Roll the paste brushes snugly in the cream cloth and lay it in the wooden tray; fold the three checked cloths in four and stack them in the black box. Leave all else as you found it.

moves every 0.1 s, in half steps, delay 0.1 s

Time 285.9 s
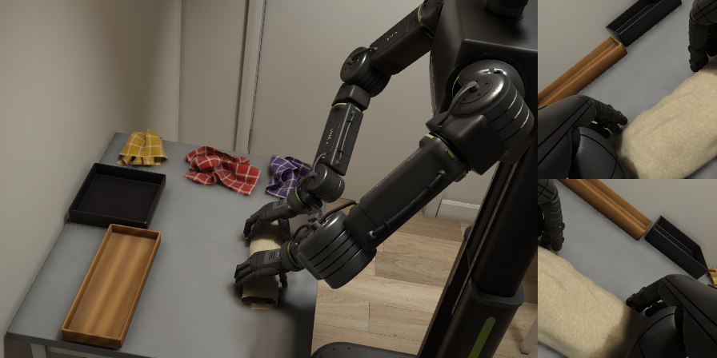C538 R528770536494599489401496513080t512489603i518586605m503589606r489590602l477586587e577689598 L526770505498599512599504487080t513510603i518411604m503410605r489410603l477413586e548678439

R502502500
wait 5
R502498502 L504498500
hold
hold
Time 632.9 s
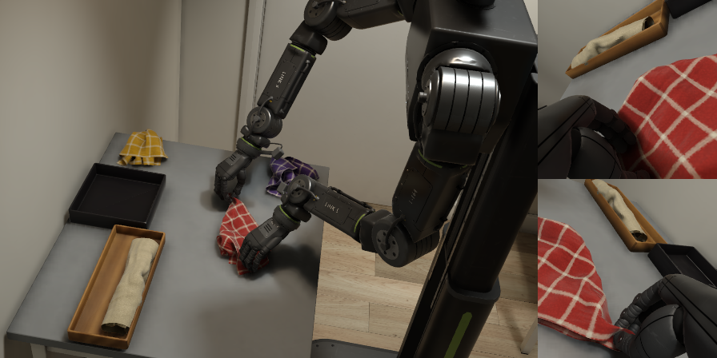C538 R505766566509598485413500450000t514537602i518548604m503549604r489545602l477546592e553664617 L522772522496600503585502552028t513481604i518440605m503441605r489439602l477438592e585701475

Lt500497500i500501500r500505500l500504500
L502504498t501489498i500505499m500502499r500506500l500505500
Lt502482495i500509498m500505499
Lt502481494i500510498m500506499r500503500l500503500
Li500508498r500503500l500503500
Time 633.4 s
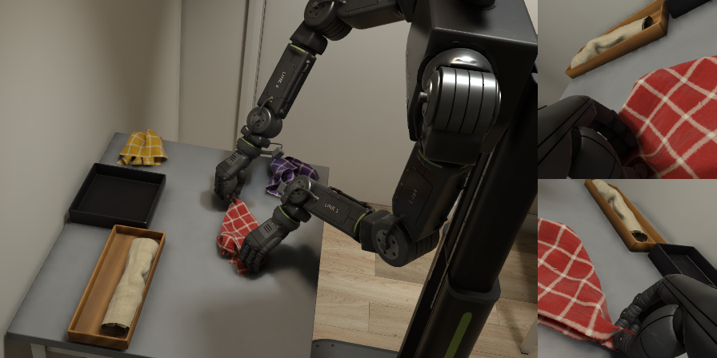C538 R505766566509598485413500450000t514537602i518548604m503549604r489545602l477546592e553664617 L521772522496600503585502552020t513475603i518443605m503442604r489444602l477442592e585701475

Lt500493498i500506499m500504500r500503500l500504500
L504502500t500497500r500503500
Lt500500501i500503500r500503500l500503500
Lt499502502i500502500r500503500l500503500
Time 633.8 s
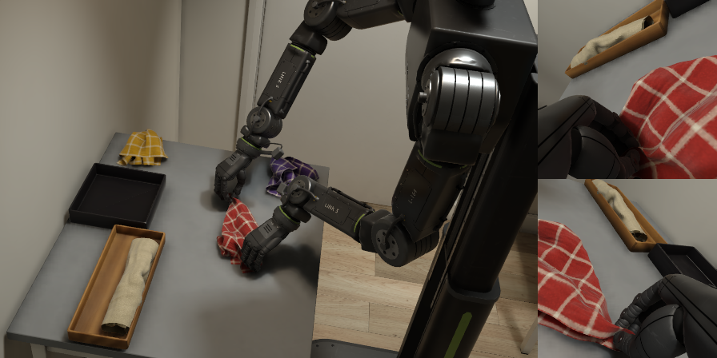C538 R505766566509598485414500450000t514537602i518548604m503549604r489545602l477546592e553664617 L521772522495600503585503552000t514462600i518450604m503448604r489448602l477446592e585701475

L502504498t499504502i500501500m500501501r500503500l500503500
Lt499505502
Lt499505502i500499501r500502500l500502500
Lt499504502r500501500l500501500
L504504498t500505501i500498501m500499501r500498500l499498500
Lt500502501r500499500l500499500
L506504499500500500500t500495499i500502500m500501500r500501500l500501500
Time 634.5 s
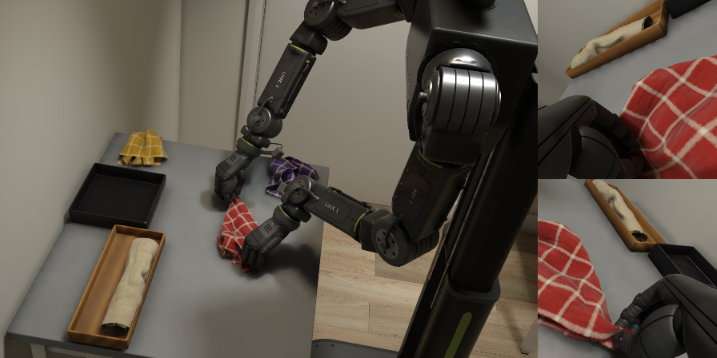C538 R505766566509598485413500450000t514537602i518548604m503549604r489545602l477546592e553664617 L521772522495600502585503552004t513467603i518451604m503449604r489452602l477451592e585701475

Lt501488496i500505498m500503499
Lt501488495i500506498
Lt501487494i499507497m500504499r500502500l500501500
L504502500i499508497
Lt502488495
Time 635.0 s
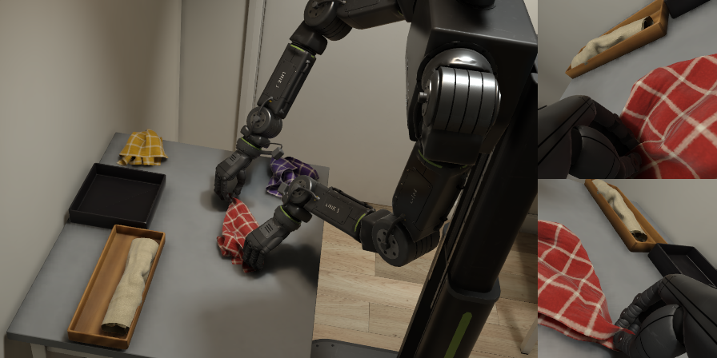C538 R505766566509598485414500450000t514537602i518548604m503549604r489545602l477546592e553664617 L522772522495600502585503552000t513464602i518452604m503451604r489453602l477451592e585701475

L504504500
Lt502487494l500501500
L504504498
hold
L504502498
Li500509497
hold
Lm501503499
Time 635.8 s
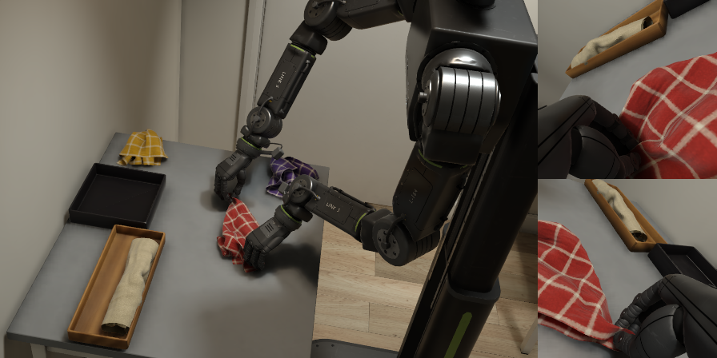C538 R505766566509598485414500450000t514537602i518548604m503549604r489545602l477546592e553664617 L522772523495600502585503552000t513463602i518451604m503451604r489454602l477453592e585701475

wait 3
R500498498 L502500498
R500496498502500502500 L502494498502502498500
R500492498 L500488498
R502488496502502502500 L498480498504502498500m500504499
R502484496 L498474498504502498500
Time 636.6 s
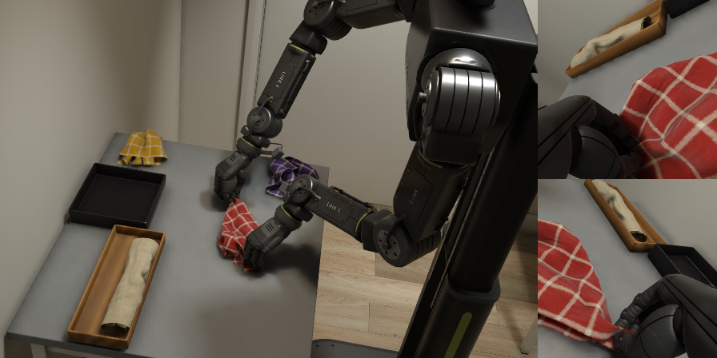C538 R505766566508599485413500450000t514537602i518548604m503549604r489545602l477546592e553664617 L522771523496600503585502552000t514463602i518452604m504451604r489454602l477453592e586701475

R502480496502504500500 L498470496502504498500
R500474496502508500500 L495464493502510498500i499509497
R497466494504516502500 L491460491502516498500r500501500
R495456493504520502500 L481452488502522500500t501486494l500501500
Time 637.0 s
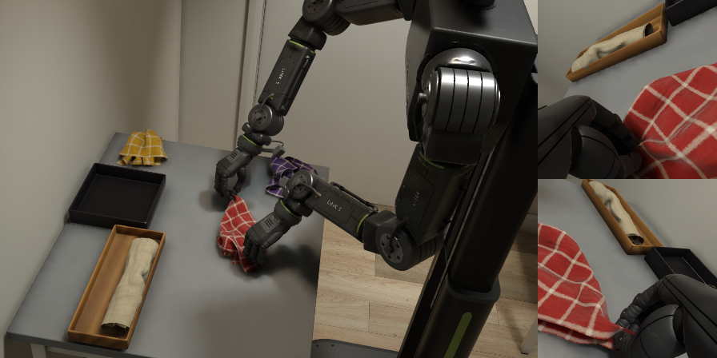C538 R505763566507599486412500452000t514537602i518548604m503549604r489545602l477546592e551661618 L522767522497600505587500550000t513464602i518452604m504451604r489454602l477453592e587701473

R493446493506522503500 L473444485502524500500
R491438493506524501500 L466436483502524502500
R489432493506524501500 L460432482502524500500i499510497
R487430493504524500500e487454511 L458430482502526500500m500505499e466496456
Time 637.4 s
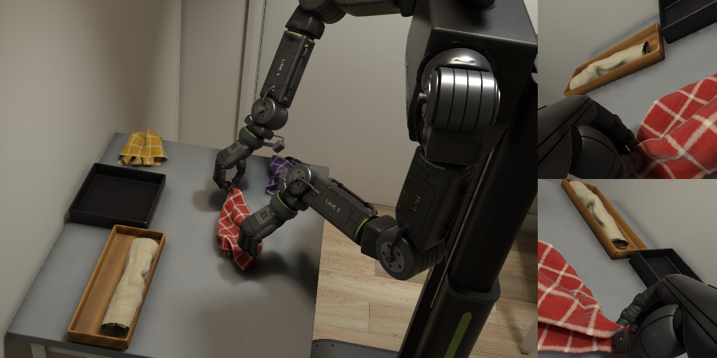C538 R504756565504599487407499462000t514537602i518548604m503549604r489545602l477546592e548654619 L518759521498600506592500539000t513463602i518452605m504451604r489455602l477454592e586702466

R487430493504524502500e496464516 L457432484502526500500e462496458
R487434493504522502500e504474517 L457432486502526502500t502485493m500505498r500501500l500501500
R486436495504522502500e506480517 L457434488500524502500i499510496
R486438495504522502500e503478512 L455434489500524502500
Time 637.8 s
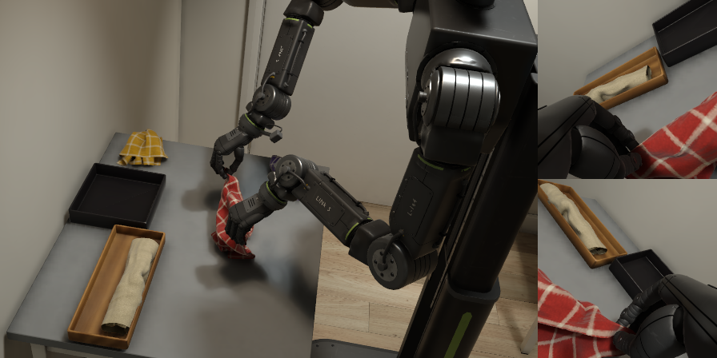C538 R501745564502599489403499475000t514537602i518548604m503549604r489545602l477546592e547648621 L511748518498600507597500526000t513464602i518452605m504452605r489456602l477454592e581701460

R484440494502524502500 L455436489500524502500e467494485
R484440494502524502500 L453436491500524502500e474496495
R482440494502522502500 L451436491500524504500
R482440496502522502500 L448434493500522504500
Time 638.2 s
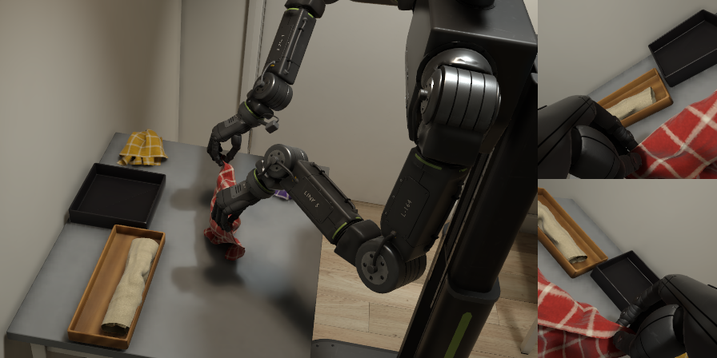C538 R499737564500600490401498486000t514537602i518548604m503549604r489545602l477546592e547644623 L505739517498600507599501515000t513464602i517452605m504452605r489456602l477455592e575700457

R480440496502522502500 L446434493500522504500
R480440496502524502500 L446434495502522502500
R478440496502524502500 L444434494502524502500
R478440496502524502500 L442434496500524502500
